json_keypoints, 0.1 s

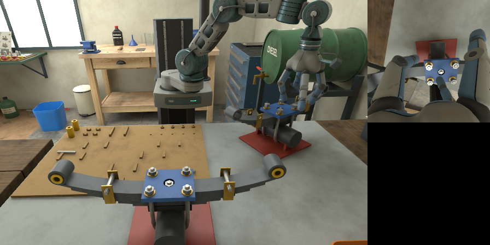R 488 440 194, 0 0 -100, -36 -93 0, 66, tips 0 -44 164, 117 0 144, 0 41 163, -117 0 144. Base. Camera 1216 36 487, -89 1 -46, 2 100 -2
{"arm": {"points": [488.0, 439.7, 314.2, 503.5, 480.0, 194.2, 472.4, 399.7, 194.1], "thumb": [0.0, -43.9, 163.5], "index": [116.7, 0.0, 144.5], "middle": [0.0, 41.2, 163.1], "ring": [-116.6, 0.0, 144.5]}, "base": [0.0, 0.0, 0.000]}

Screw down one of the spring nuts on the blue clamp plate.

{"arm": {"points": [487.9, 439.6, 314.1, 520.5, 523.9, 194.3, 455.4, 355.7, 194.0], "thumb": [0.0, -92.9, 157.5], "index": [93.7, 0.0, 157.5], "middle": [0.0, 93.2, 157.1], "ring": [-93.6, 0.0, 157.5]}}
